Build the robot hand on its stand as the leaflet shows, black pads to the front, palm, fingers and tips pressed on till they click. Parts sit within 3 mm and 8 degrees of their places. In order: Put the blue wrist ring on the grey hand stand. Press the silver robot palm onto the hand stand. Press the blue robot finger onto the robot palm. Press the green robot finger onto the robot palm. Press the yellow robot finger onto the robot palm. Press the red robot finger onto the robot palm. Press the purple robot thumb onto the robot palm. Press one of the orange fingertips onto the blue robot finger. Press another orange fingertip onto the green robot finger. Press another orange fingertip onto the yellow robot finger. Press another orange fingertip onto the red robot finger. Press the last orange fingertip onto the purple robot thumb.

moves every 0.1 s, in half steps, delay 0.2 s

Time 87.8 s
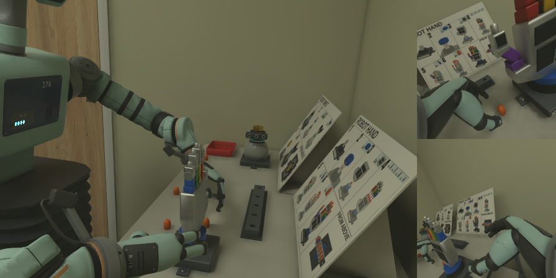C515 R489562353509538592599491493063t512501604i518577605m503577605e391560329 L504589430493594466402500520027t513488604i513433605m505464562e463559521

hold
hold
L497512495500498500500t500494500i500505500
L494526487
L496528487i500505500
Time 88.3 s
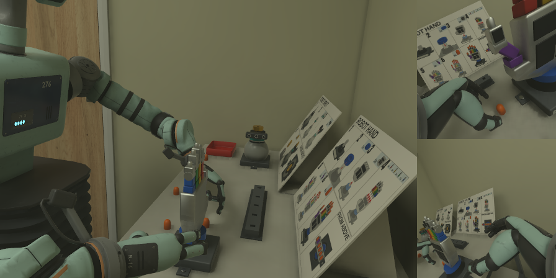C515 R489562353509538592599491493063t512501604i518577605m503577605e391560329 L503591429493594467402500519026t513487604i513434606m505464562e462560520

L497522488t500496500i500506500
L497510495t500496500i500506500
L496500500497500499500t500496500i500506500
Lt500496500i500506500
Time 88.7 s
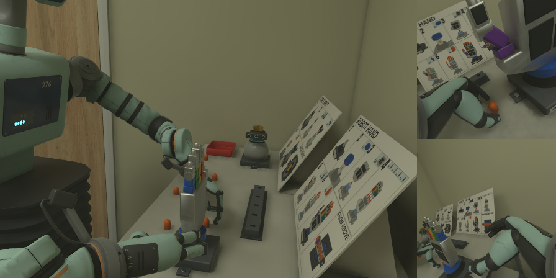C515 R489562353509538592599491493063t512501604i518577605m503577605e391560329 L503596426493594467402500519018t513482604i513440606m505464562e461562517

Lt499496500i500506500
Lt500496500i501506500
Lt500496500i501507500
Lt500496500i501507500
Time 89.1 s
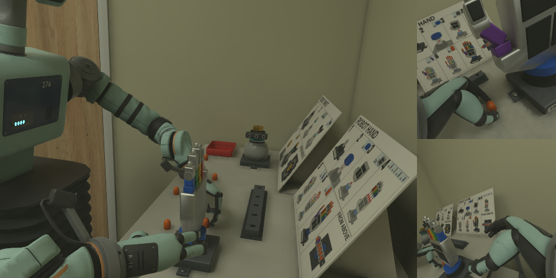C515 R489562353509538592599491493063t512501604i518577605m503577605e391560329 L503596426494594466402500519010t513477605i513447606m505464562e461562518

Lt500497499i500504498
L499494503t501493498i501507497m500500498
L498474505t501490497i501509496m500500497
L497448508
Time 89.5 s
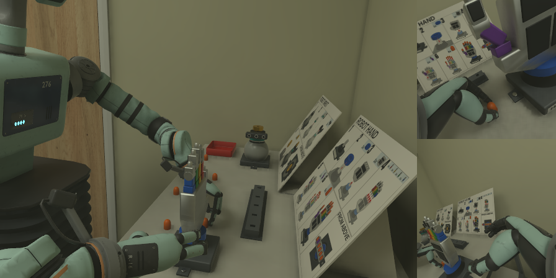C515 R489562353509538592599491493063t512501604i518577605m503577605e391560329 L503596426494594466402500519007t513477605i513450606m505464562e461562518

L494426514502502499500t501489497i502510497m500500497e522464509
L489408519503504501500m500500497
L487398515501506502500
L486394507500508500500m500500497
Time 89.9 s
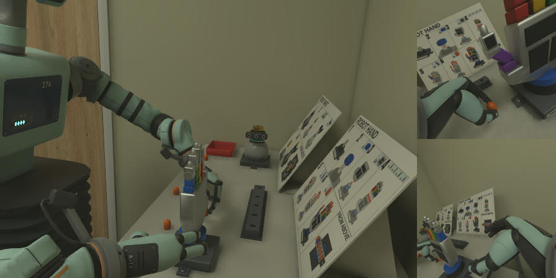C515 R489562353509537592599491493063t512501604i518577605m503577605e391560329 L502584428494594466402501520006t513475604i513450606m505464559e465556520

L485394496502512499500
L486394485503512501500
L489396472501514502500m500500498
L490398460500516500500t501492498i501509497
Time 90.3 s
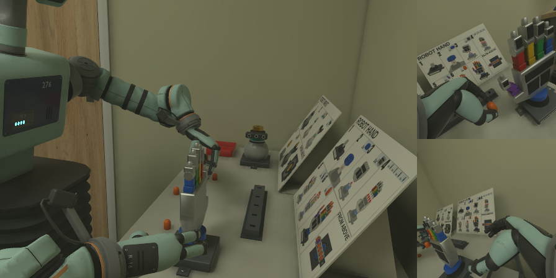C515 R489562353509538592599491493063t512501604i518577605m503577605e391560329 L499562428492594468404501526006t513475604i514450606m505463556e471543518

L490404452500516500500t501495499i500506498m500499499
L490412443500518500500i500505498m500499500
L491420431500520500500t501495499m500500502
L493432421499522498500t501494499
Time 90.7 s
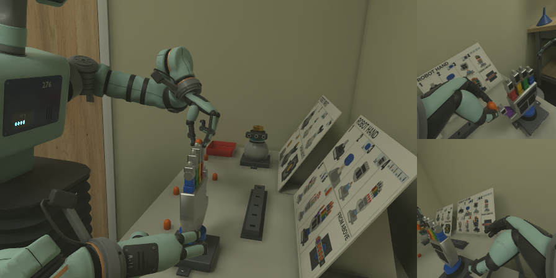C515 R489562353509538592599491493063t512501604i518577605m503577605e391560329 L497541419488594470407500537007t513476604i513450606m505463554e476529507

L493458412497524499500t501493498i501507498m500500501
L492486409496524500500t501492498i501508498
L490516423496520500500t501491498i501509498m500499498
L488540443497516499500t501491498i501510497
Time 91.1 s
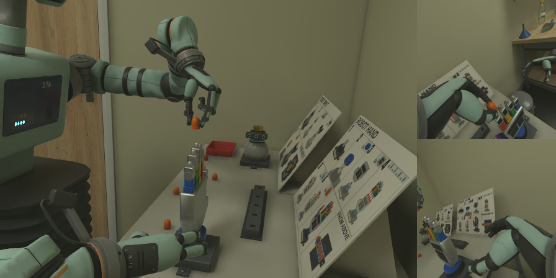C515 R489562353509538592599491493063t512501604i518577605m503577605e391560329 L496529397481594473417499555006t513475604i513450606m506463555e475522489

L493550472497508499500t501490497i502511496
L497546495m500500499
L499526503
L497508504t501491498i501508498m500500499
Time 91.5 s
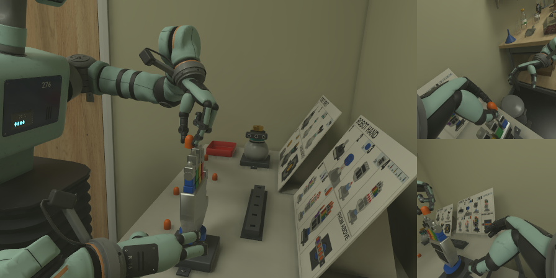C515 R489562353509538592599491493063t512501604i518577605m503577605e391560329 L494538389479594473421499561007t513476604i513451606m506462554e473527483

Lt501494499i501505499
Lm500500501
L499498503i501506498m500501502
hold
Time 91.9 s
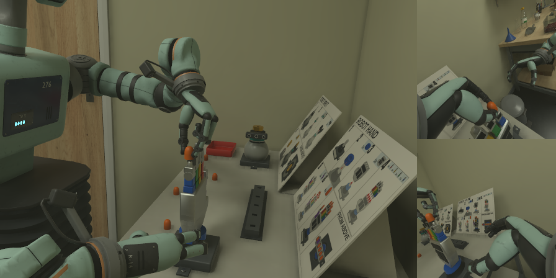C515 R489562353509538592599491493063t512501604i518577605m503577605e391560329 L494541389479594473421500561007t513476605i513450606m506462553e473529484

hold
hold
L499498503
L501502502502500499500
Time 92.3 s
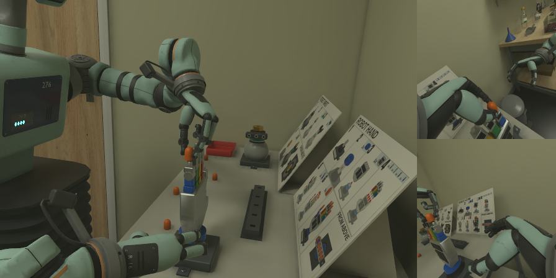C515 R489562353509538592599491493063t512501604i518577605m503577605e391560329 L494541389479594473421500561007t513476605i513450606m506463555e473529484

L501506502
L499506503
hold
hold
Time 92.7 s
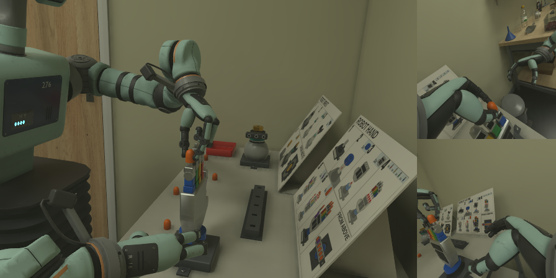C515 R489562353509538592599491493063t512501604i518577605m503577605e391560329 L495542389479594474421500561007t513476605i513450606m506463555e472529483

L497498504
hold
hold
hold
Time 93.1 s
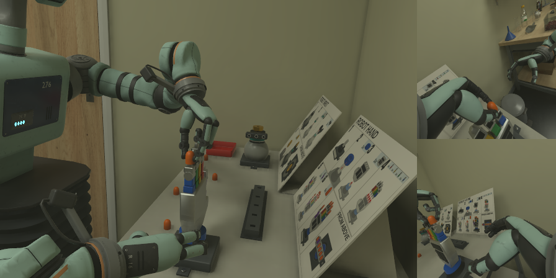C515 R489562353509538592599491493063t512501604i518577605m503577605e391560329 L495543389480594474421500561007t513476605i513450606m506463555e472529484

L497504504t501489497i501509497m500500501
L497512504t502484495i503515494
L499514503t502482494i503516493m500499499
L499512503t502482494i503518493
Lt502479492i502520491m500499498
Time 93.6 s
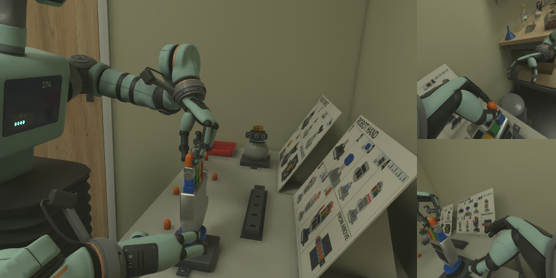C515 R489562353509538592599491493063t512501604i518577605m503577605e391560329 L495544389479594474421500561005t513475604i515451605m506463555e472531484

L498508501t502477491i501523489
Lt504475490i500525487m500500499
Lt506473488i503528485
Li504527485
